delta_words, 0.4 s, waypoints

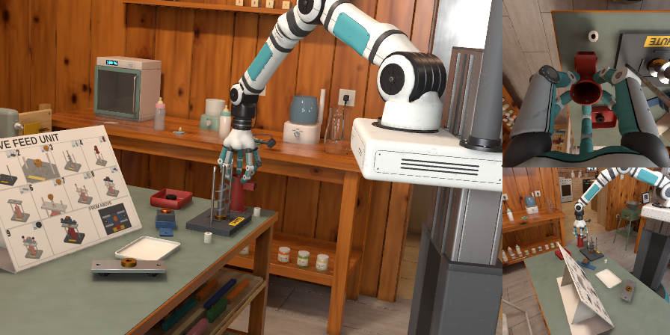R -4 457 1911, 0 100 0, -96 0 -28, 44, tips 0 -30 146, 29 -8 146, 18 24 146, -17 25 146, -29 -9 146. Camera 565, 2 22 98, 100 -8 0

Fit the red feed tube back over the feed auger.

R left 46 up 139 near 33 close 14t500529483i462510473m477468473r522467473l537512474
